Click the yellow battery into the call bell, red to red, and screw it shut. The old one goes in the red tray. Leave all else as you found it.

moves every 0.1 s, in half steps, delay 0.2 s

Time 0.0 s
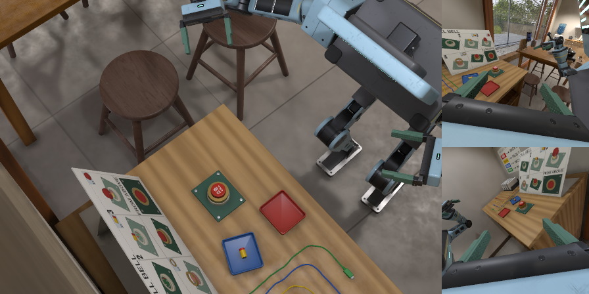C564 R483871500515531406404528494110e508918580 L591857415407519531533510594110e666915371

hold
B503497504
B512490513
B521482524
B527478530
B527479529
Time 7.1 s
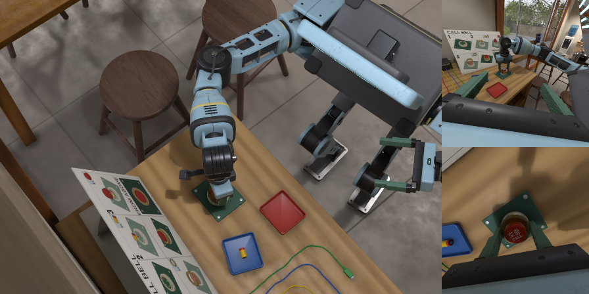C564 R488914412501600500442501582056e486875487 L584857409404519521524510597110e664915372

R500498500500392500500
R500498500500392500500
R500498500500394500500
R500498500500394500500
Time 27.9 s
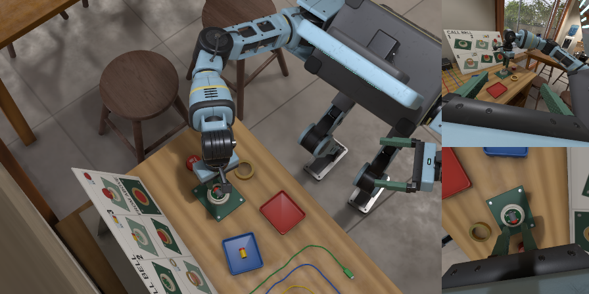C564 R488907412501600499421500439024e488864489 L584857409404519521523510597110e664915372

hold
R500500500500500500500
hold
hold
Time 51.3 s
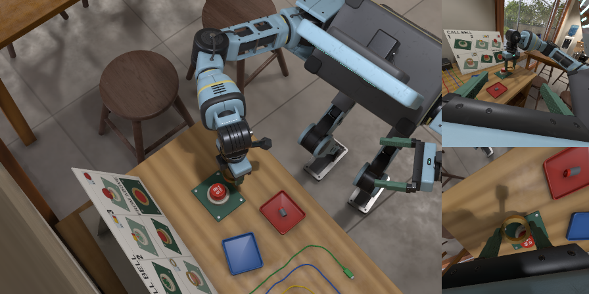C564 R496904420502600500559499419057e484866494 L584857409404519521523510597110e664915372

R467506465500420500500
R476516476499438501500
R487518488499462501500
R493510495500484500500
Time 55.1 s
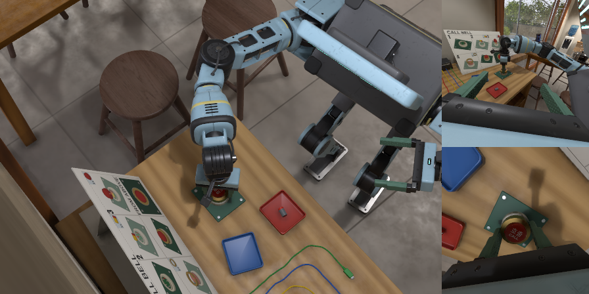C564 R488914412502600500409502541057e487868488 L584857409404519521524510597110e664915372

R497502500500604500500
R497502500500604500500
R497502500501606501500
R499502501501604501500e504486504
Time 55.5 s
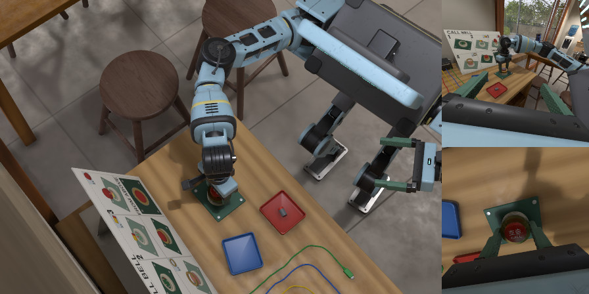C564 R488914412502600500464501593057e487866488 L584857409404519521524510597110e664915372

R499502501499604501500
R499502501501604501500
R499502501500606500500
R498502501500602500500
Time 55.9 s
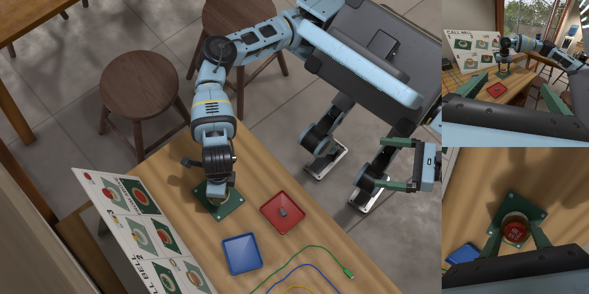C564 R488914412502600500540499592057e488864489 L584857409404519521524510597110e664915372

R499502501500588500500
R499502501501572501500
R499502501501542501500
hold
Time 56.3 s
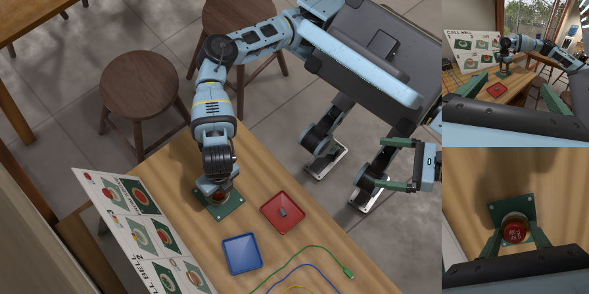C564 R488914412502600500588499548057e488863489 L584857409404519521524510597110e664915372

R499502501500502500500
hold
R499502501500494500510
R499502501500470500500e500498503
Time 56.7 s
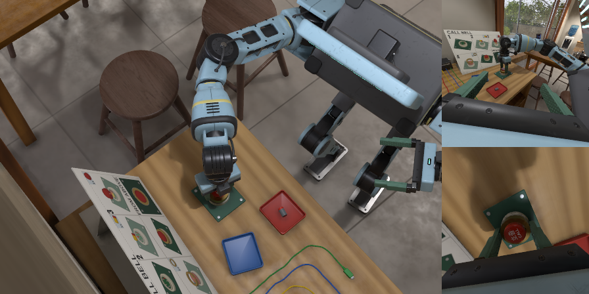C564 R488914412502600500591499542057e488862489 L584857409404519521524510597110e664915372

R499502501500444500500
R501498499500418500500
R501498499500402500500
R500500500500396500500
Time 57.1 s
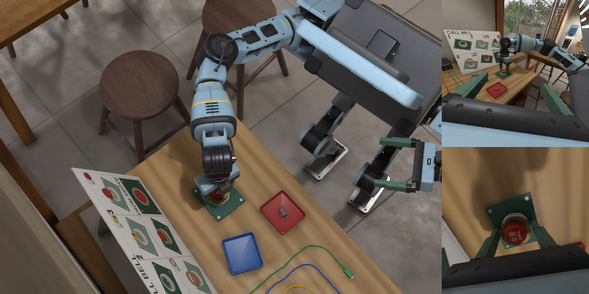C564 R488914412502600500575499566067e488863489 L584857409404519521524510597110e664915372

R500500500500394500500
R500500500500394500500
R500500500500394500500
R500500500500394500500
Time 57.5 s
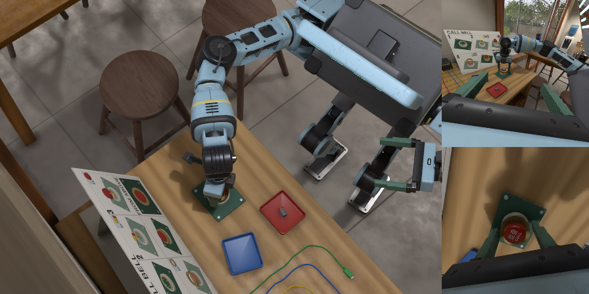C564 R488914412501600500507500600067e487866489 L584857409404519521524510597110e664915372

R500498500500394500500e500502497
R499498499500394500500
R500500497500394500500
R501500499500394500500
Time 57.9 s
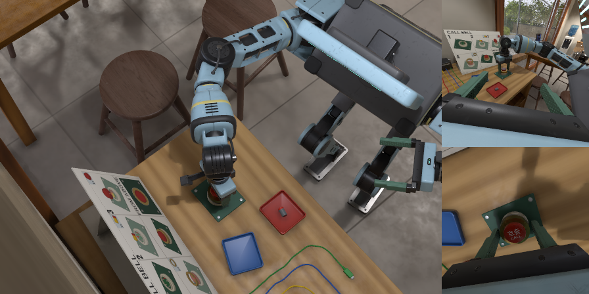C564 R488914412501600500434501575067e487867488 L584857409404519521524510597110e664915372

R501500501500396500500
R500500500500394500500
R500500500500394500500
R500500500500394500500
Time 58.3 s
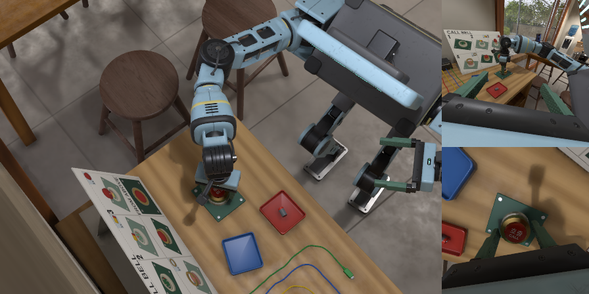C564 R488914412501600500400501496067e486869488 L584857409404519521524510597110e664915372

R500500500501394501500e501498499
R500500500501394499500
R500498500501398499500
R500502500500410500500
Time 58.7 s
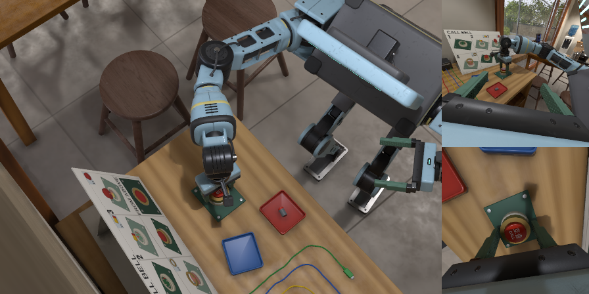C564 R488914412501600500425501433067e486869488 L584857409404519521524510597110e664915373

R501498499500432500480
R500500500500486500500
R500500500500542500500
R500502500500580500500
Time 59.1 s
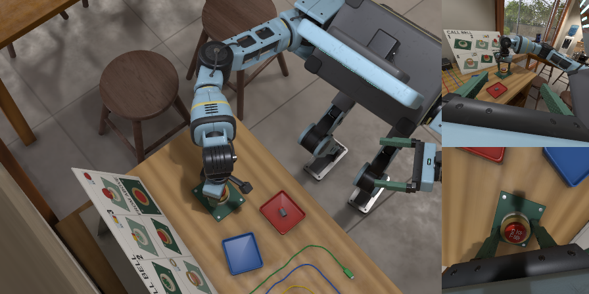C564 R488914412501600500473500404057e486870488 L584857409404519521524510597110e664915373

R500502500500598500500
R500502500500606500500
R500502500499606501500e500488503
R500502500499606501500
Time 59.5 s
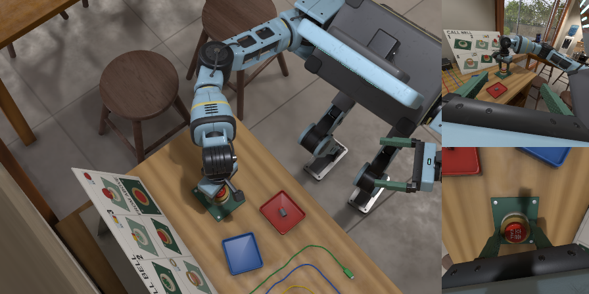C564 R488914412502600500423501436057e486870488 L584857409404519521524510597110e664915373

R500502500500606500500
R500502500500606500500
R500502500500606503500
R500502500501606501500
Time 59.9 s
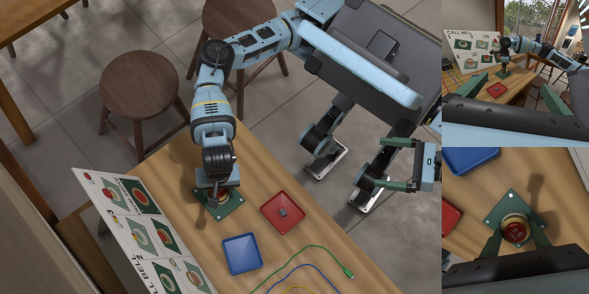C564 R488914412502600500400502510057e487868488 L584857409404519521524510597110e664915372

R500502500500606500500e501490499
R500502500501606501500
R500502500501606501500
R500502500501606501500
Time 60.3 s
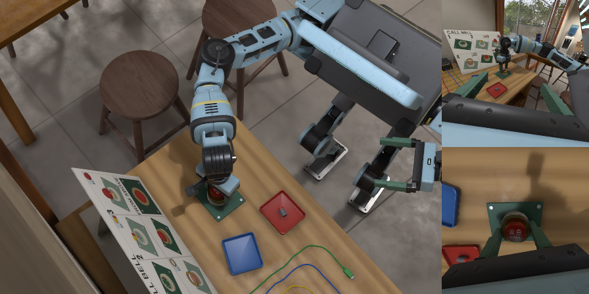C564 R488914412502600500437501578057e487867488 L584857409404519521524510597110e664915373

R499502501501606501500e504488502
R499502501501606501500
R500502500501606501500
R500502500501606502500
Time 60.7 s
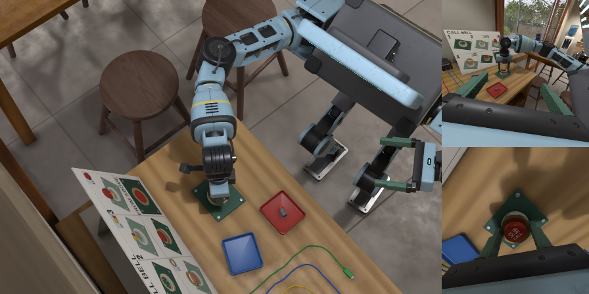C564 R488914412502600500520500598057e487865489 L584857409404519521524510597110e664915372

R500502500500604500500
R499502501500592500500
R499502501500572500500
R499502501500540500500e503490497
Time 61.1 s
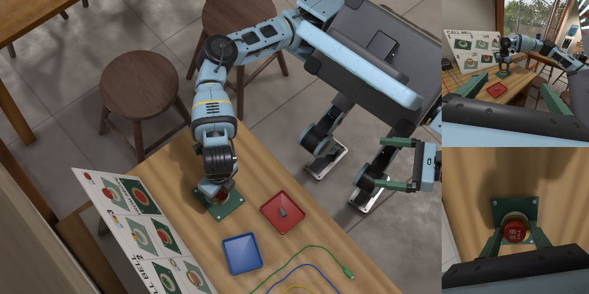C564 R488914412501600500582499558057e488863489 L584857409404519521523510597110e664915372

R500500500500514500500
hold
hold
R499500501500472500510
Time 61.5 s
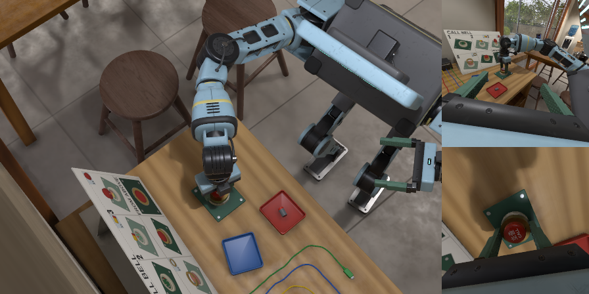C564 R488914412502600500591499542057e488862489 L584857409404519521524510597110e664915372

R499500501500440500500
R500500500500416500500
R501500499500402500500
R500500500500396500500
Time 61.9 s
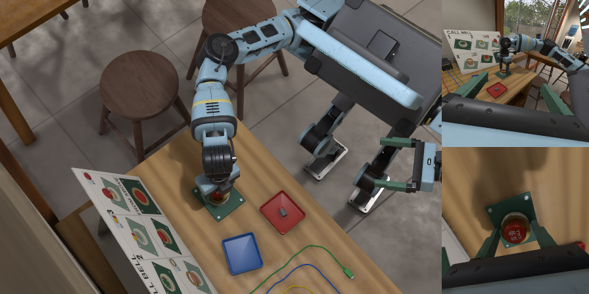C564 R488914412502600500575499566067e488863489 L584857409404519521524510597110e664915372

R500500500500394500500
R500500500500394500500
R500500500500394500500
R500502500500394500500
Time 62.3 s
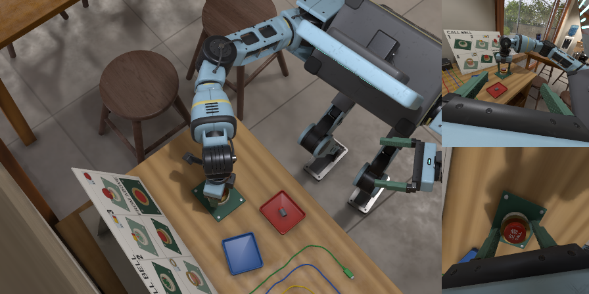C564 R488914412501600500498500600067e487866489 L584857409404519521524510597110e664915372

R500502500500394500500e500502500
R499500499500394500500
R500498500500394500500
R500500500500394500500
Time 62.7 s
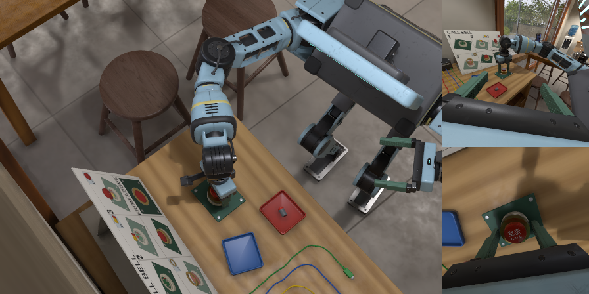C564 R488914412501600500434501575067e487867488 L584857409404519521524510597110e664915372

R500500500500394500500
R500500500500394500500
R500500500500396500500
R500500500500396500500
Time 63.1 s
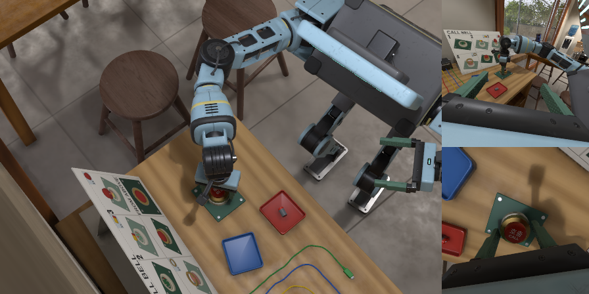C564 R488914412501600500400501506067e486869488 L584857409404519521524510597110e664915372

R500500500500394500500
R500500500500394500500
R500500500500396500500e500500497
R500500500501410501500
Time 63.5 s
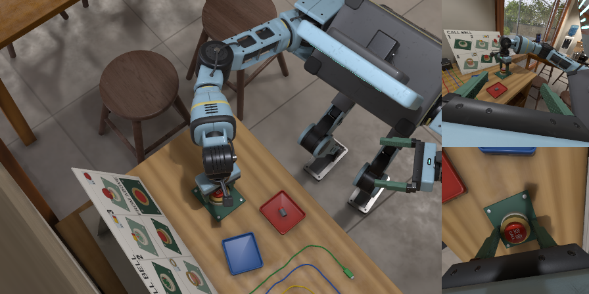C564 R488914412501600500425501434067e486871488 L584857409404519521524510597110e664915372

R500500500500432500480
R500502500501486499500
R499500499500542500500
R500500500500580500500
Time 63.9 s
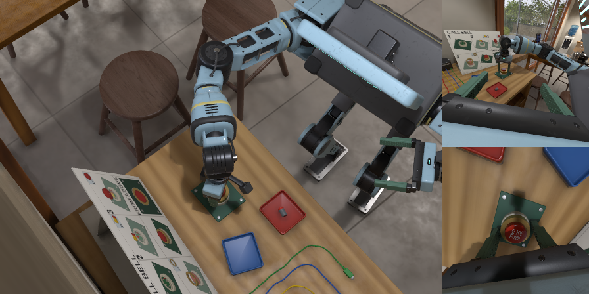C564 R488914412501600499473500404058e486871488 L584857409404519521524510597110e664915372

R500500500500600500500
R500500500500606500500
R500500500500606500500e501490501
R500500500500606500500
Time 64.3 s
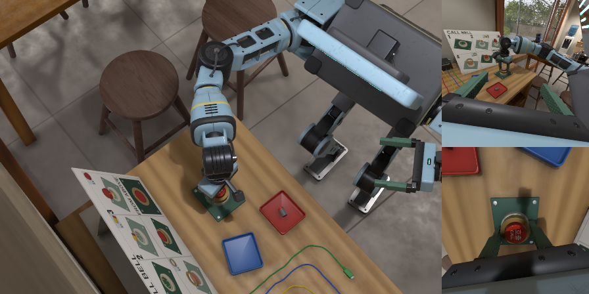C564 R488914412501600500417501444057e486870488 L584857409404519521524510597110e664915372

R500500500500606500500
R500500500500606500500
R500500500500606500500
R500500500500604500500e501486501
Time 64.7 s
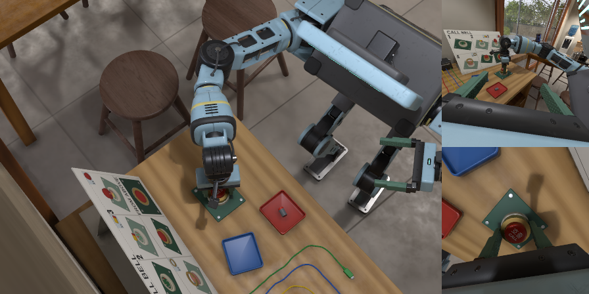C564 R488914412502600500401502510057e486869488 L584857409404519521524510597110e664914372

R500500500500606500500
R500500500500606500500
R500500500500606500500
R500500500500606500500
